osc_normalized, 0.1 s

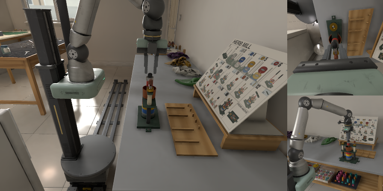R 436 -283 1034, 0 0 -100, 100 0 0, 25. Base. Camera 398 -891 1240, 2 88 -47, 100 -1 3

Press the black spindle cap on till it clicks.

[0.000, 0.000, 0.000, 0.000, 0.000, 0.000, 0.45, 0.000, 0.000, 0.000]
